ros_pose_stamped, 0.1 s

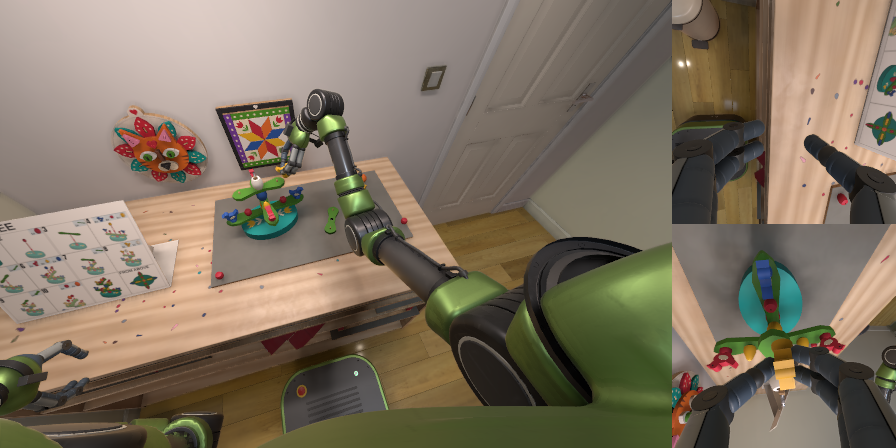R 709 -9 247, -20 53 -82, -97 -24 8, 12, tips 0 -14 146, 12 14 147, -12 15 147. L 294 530 121, 26 -1 -97, 97 -3 26, 39, tips 0 29 146, 12 -27 146, -12 -27 146. Base. Camera 106 -17 718, 58 -16 -80, -26 -97 0
right_pose: {position: {x: 0.7092, y: -0.0092, z: 0.2468}, orientation: {x: -0.744, y: 0.598, z: 0.257, w: 0.151}}
right_gripper: {position: 0.0117}
right_thumb: {thumb_x: 0.0000, thumb_y: -0.0142, thumb_z: 0.1458}
right_index: {index_x: 0.0115, index_y: 0.0142, index_z: 0.1467}
right_middle: {middle_x: -0.0115, middle_y: 0.0150, middle_z: 0.1470}
left_pose: {position: {x: 0.2941, y: 0.5300, z: 0.1209}, orientation: {x: 0.711, y: 0.692, z: 0.089, w: 0.094}}
left_gripper: {position: 0.0390}
left_thumb: {thumb_x: 0.0000, thumb_y: 0.0288, thumb_z: 0.1457}
left_index: {index_x: 0.0115, index_y: -0.0273, index_z: 0.1463}
left_middle: {middle_x: -0.0115, middle_y: -0.0273, middle_z: 0.1465}
base: {forward: 0.0000, left: 0.0000, turn_left: 0.000}

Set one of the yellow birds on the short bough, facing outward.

right_pose: {position: {x: 0.7101, y: 0.0215, z: 0.2514}, orientation: {x: -0.743, y: 0.598, z: 0.257, w: 0.154}}
right_gripper: {position: 0.0000}
right_thumb: {thumb_x: 0.0000, thumb_y: -0.0076, thumb_z: 0.1436}
right_index: {index_x: 0.0115, index_y: 0.0098, index_z: 0.1451}
right_middle: {middle_x: -0.0115, middle_y: 0.0092, middle_z: 0.1452}
left_pose: {position: {x: 0.2941, y: 0.5298, z: 0.1210}, orientation: {x: 0.711, y: 0.691, z: 0.089, w: 0.093}}
left_thumb: {thumb_x: 0.0000, thumb_y: 0.0286, thumb_z: 0.1450}
left_index: {index_x: 0.0115, index_y: -0.0273, index_z: 0.1462}
left_middle: {middle_x: -0.0115, middle_y: -0.0274, middle_z: 0.1464}
base: {forward: 0.0000, left: 0.0000, turn_left: 0.001}
